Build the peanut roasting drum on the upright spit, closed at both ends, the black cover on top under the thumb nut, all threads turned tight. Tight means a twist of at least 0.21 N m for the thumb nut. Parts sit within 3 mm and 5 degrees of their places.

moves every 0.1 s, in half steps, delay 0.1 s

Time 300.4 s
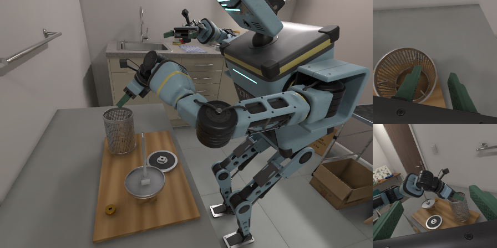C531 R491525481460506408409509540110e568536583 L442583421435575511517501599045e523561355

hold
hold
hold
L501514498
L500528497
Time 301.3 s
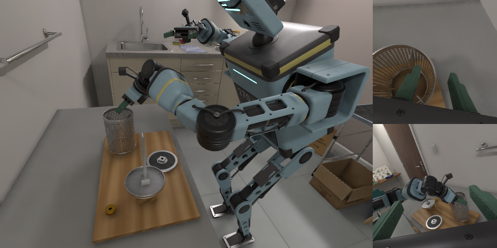C531 R491525481460506408409509540110e568537583 L440591422435575512518500598045e524566356

L500518497501500498460
L501506498500500500460
L500500500500500500470
hold
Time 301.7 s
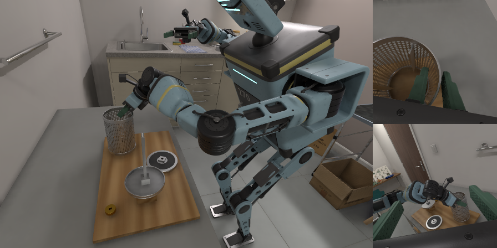C531 R491525481460506408409509540110e568537583 L440595421435575512517500598015e524568356

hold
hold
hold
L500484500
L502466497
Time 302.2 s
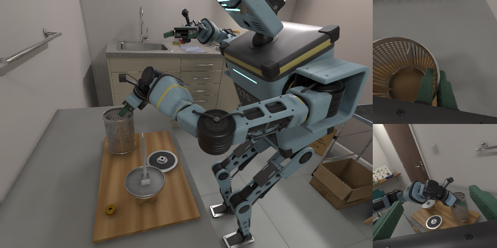C531 R491525481460506408409509540110e568537583 L440595421435575512517500598008e524568356

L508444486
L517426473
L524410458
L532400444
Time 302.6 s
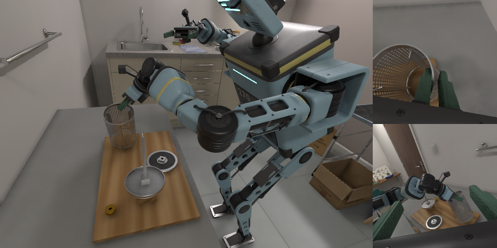C531 R490525481460506408409509540110e568537583 L442585419435575512517499598015e524563353

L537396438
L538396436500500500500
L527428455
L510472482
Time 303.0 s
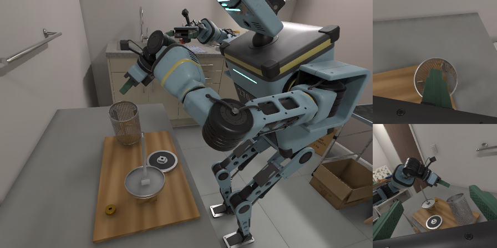C531 R491525481461506408409509540110e568537583 L449563406434574512517500598000e527553342

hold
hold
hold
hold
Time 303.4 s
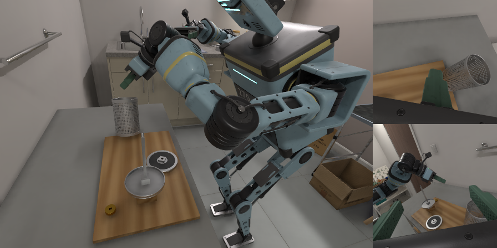C531 R490525481460506408409509540110e568537583 L451559404435575512517500598000e528552341

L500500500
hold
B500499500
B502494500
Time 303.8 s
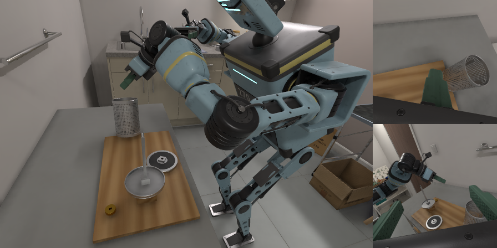C531 R491525481460506408409509540110e568537583 L451559404435575512517500599000e528552341

B504487500
B507480500
B509474500
B510470500
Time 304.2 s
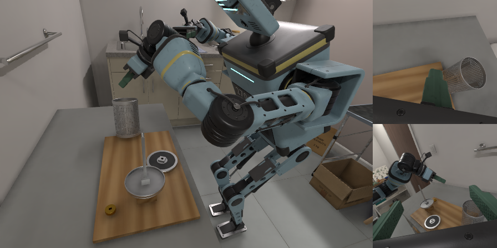C531 R488525485460506408409509540110e565536587 L448559408434575512517499599000e525552345

B511467500
B511466500
B511467501
B510469501
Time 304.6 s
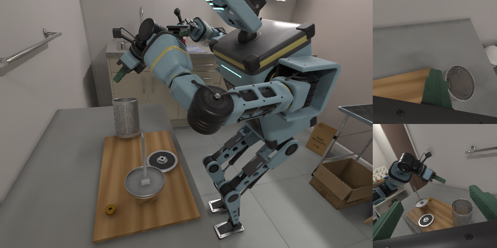C531 R479525497460506408409509540110e556536599 L439559420435575512517500599000e517552357

B509473500
B507478500
B505485500
B503492500
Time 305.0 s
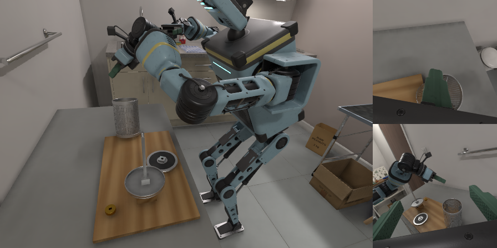C531 R472525506461506408409509540110e549537610 L433559429435575512517500599000e509552367

hold
hold
hold
hold
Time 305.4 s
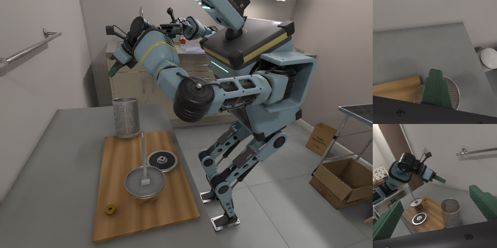C531 R471525509461506408409509540110e547537611 L431559431435575512517500599000e508552369

hold
L503508510498502499540
L505516521494504498540
L508528537490506498537
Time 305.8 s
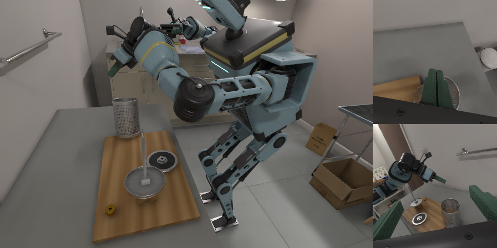C531 R471525509461506408409509540110e547537611 L431560432435575512518500598007e508552369

L513536551488508496500
L517548566483510496500
L519558574479514495500
L521564578479514495500
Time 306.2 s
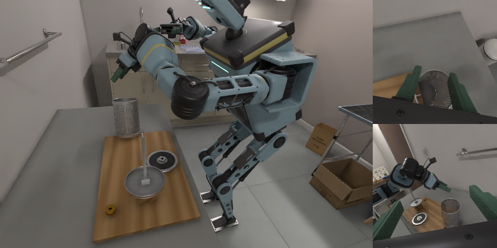C531 R471525509461506408409509540110e547536611 L434567443437577508523509597044e505553376

L520564573482512495500
L516564550486510495500
L512560525491506496500
L508548506
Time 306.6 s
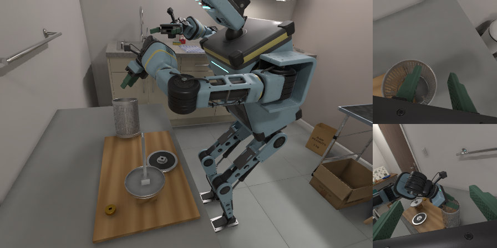C531 R471525509461506408409509540110e547536611 L438581457441580503533521592044e501556387

L504534498497502500500
L502518497
hold
hold
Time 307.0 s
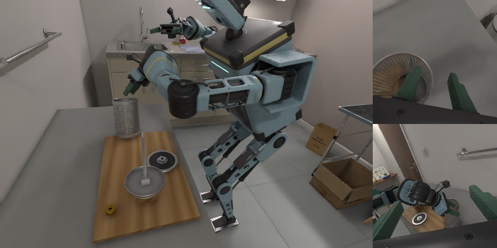C531 R471525509461506408409509540110e547537611 L439589458441581502534523591044e502559387

hold
hold
hold
L500500497
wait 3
L500512497
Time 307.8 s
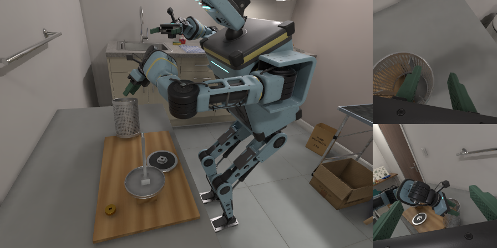C531 R471525509461506408409509540110e547537611 L439589457441581502534523591044e502560387

L502524494503500500500
L502536490
L504542488
L502538490502500501500
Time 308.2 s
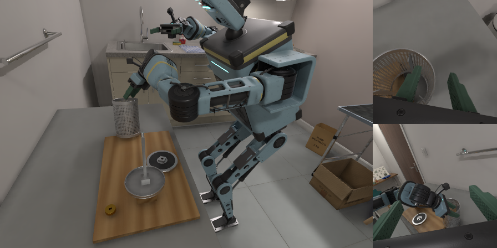C531 R471525509461506408409509540110e547537611 L439594456441581503534522591044e503562385

L502528490502498501460
L502516494502500501460
L501506498500500500460
L500502500500500500472
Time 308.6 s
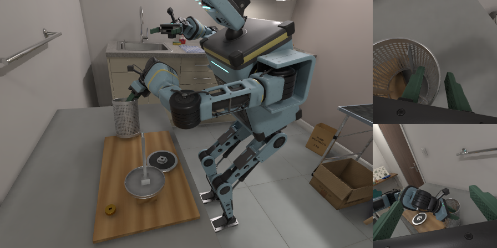C531 R471525509461506408409509540110e547537611 L440600454441581503534521592027e504566383

hold
hold
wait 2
L500484500
L501466498
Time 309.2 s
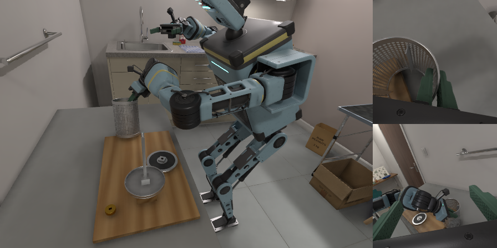C531 R471525509461506408409509540110e547537611 L440600454441581503534521592008e504566383

L503444492
L508430481
L517420451
L529422425
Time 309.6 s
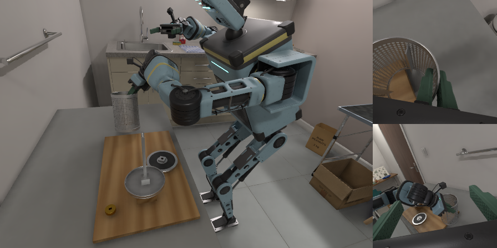C531 R471525509461506408409509540110e547537611 L440590452441581504534521592008e504561381

L534424409
L537424406
L536424403
L536426403
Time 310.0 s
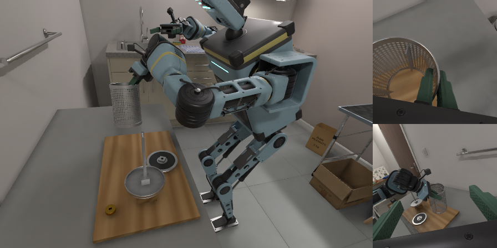C531 R471525509461506408409509540110e547537611 L447573434441581504534521592008e510554366

L536424403
L538424404
L538424404500498500500e558464438
L536428403502496501500e564466440
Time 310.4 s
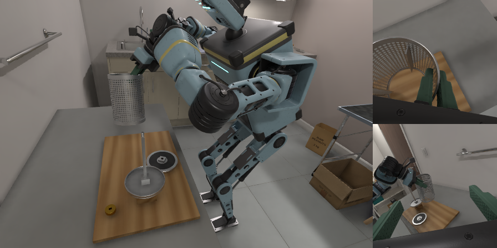C531 R471525509461506408409509540110e547537611 L455557414441581504534521592008e521548351

L536428400503494502500e566474444
L537432399505492503500
L538438397509486504500
L538444394514480508500
